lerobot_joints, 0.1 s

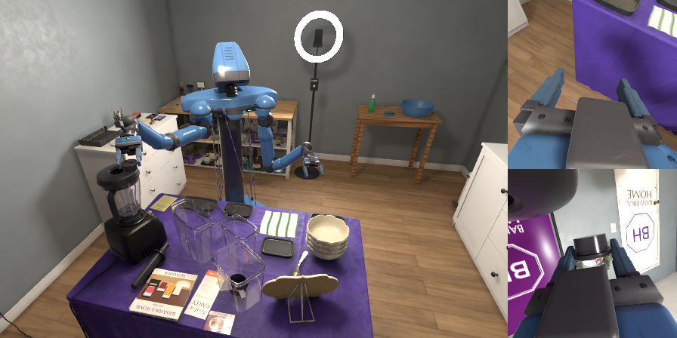R joints 34 93 42 32 -74 156, 796 -555 501, 92 0 -39, 0 100 0, 60. L joints 60 -1 133 54 -94 -43, 422 444 53, 87 -11 -48, -12 -99 0, 94. Torso joints 433. Base. Camera 1846 -330 1017, -84 22 -50, 26 97 -2
{"right_j1.pos": 33.7, "right_j2.pos": 92.7, "right_j3.pos": 41.9, "right_j4.pos": 32.2, "right_j5.pos": -74.1, "right_j6.pos": 155.9, "right_grip.pos": 64, "left_j1.pos": 59.7, "left_j2.pos": -0.8, "left_j3.pos": 133.2, "left_j4.pos": 53.8, "left_j5.pos": -93.9, "left_j6.pos": -42.8, "left_grip.pos": 100, "t1.pos": 433.1, "forward.pos": 0.0, "left.pos": 0.0, "turn_left.pos": 0.0}

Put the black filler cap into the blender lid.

{"right_j1.pos": 33.8, "right_j2.pos": 92.8, "right_j3.pos": 41.4, "right_j4.pos": 32.3, "right_j5.pos": -73.8, "right_j6.pos": 155.7, "right_grip.pos": 53, "left_j1.pos": 59.6, "left_j2.pos": -0.8, "left_j3.pos": 133.4, "left_j4.pos": 53.7, "left_j5.pos": -93.8, "left_j6.pos": -42.8, "left_grip.pos": 100, "t1.pos": 433.1, "forward.pos": 30.5, "left.pos": 44.3, "turn_left.pos": -4.8}
